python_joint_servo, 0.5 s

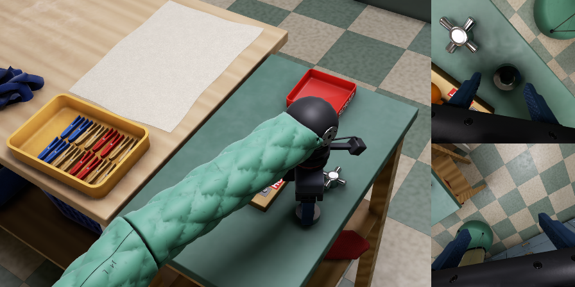R joints -14 123 23 94 122 -93 16, 674 -586 295, 0 0 -100, 0 -100 0, 110. L joints 98 33 -89 120 98 -91 -43, 606 2 37, 0 0 -100, -76 65 0, 70. Torso joints 479. Base. Camera 125 490 943, 58 -36 -73, -60 -80 -8
right.servo_j([-0.243, 2.145, 0.408, 1.640, 2.132, -1.631, 0.277])
right.gripper.move(0.110)
left.servo_j([1.710, 0.568, -1.556, 2.097, 1.712, -1.589, -0.744])
left.gripper.move(0.070)
torso.move(0.479)
base.move(0.000, 0.000, 0.000)

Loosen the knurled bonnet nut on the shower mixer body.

left.servo_j([1.733, 0.479, -1.473, 1.852, 1.755, -1.689, -1.810])
